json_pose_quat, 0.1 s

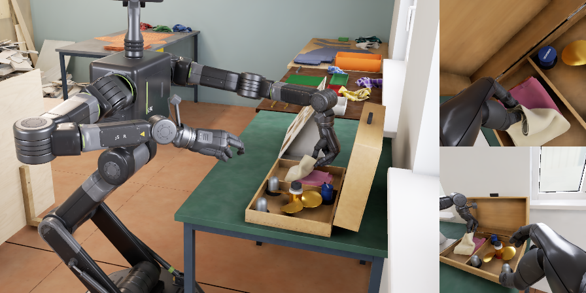R 401 -220 1041, 18 71 -68, 97 0 26, 60, tips 15 9 124, 24 84 125, 6 84 125, -10 40 66, -21 39 59. L 622 144 892, -48 3 -88, -88 4 48, 0, tips 15 -35 126, 24 -49 125, 7 -52 127, -10 -43 56, -22 -42 51. Base. Camera 773 -1472 1556, -28 89 -36, 95 31 2
{"right": {"position": [0.401, -0.220, 1.041], "rotation": [0.183, -0.612, -0.683, -0.354], "gripper": 0.060, "thumb": [0.015, 0.009, 0.124], "index": [0.024, 0.084, 0.125], "middle": [0.006, 0.084, 0.125], "ring": [-0.010, 0.040, 0.066], "little": [-0.021, 0.039, 0.059]}, "left": {"position": [0.622, 0.144, 0.892], "rotation": [0.170, 0.667, -0.702, -0.181], "gripper": 0.000, "thumb": [0.015, -0.035, 0.126], "index": [0.024, -0.049, 0.125], "middle": [0.007, -0.052, 0.127], "ring": [-0.010, -0.043, 0.056], "little": [-0.022, -0.042, 0.051]}, "base": [0.000, 0.000, 0.000]}

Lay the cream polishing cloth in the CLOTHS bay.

{"right": {"rotation": [0.182, -0.611, -0.683, -0.355], "thumb": [0.015, 0.010, 0.124], "little": [-0.021, 0.040, 0.059]}, "left": {"position": [0.623, 0.144, 0.892], "thumb": [0.017, -0.056, 0.119], "index": [0.021, -0.041, 0.122], "middle": [0.005, -0.042, 0.122], "little": [-0.021, -0.042, 0.051]}}
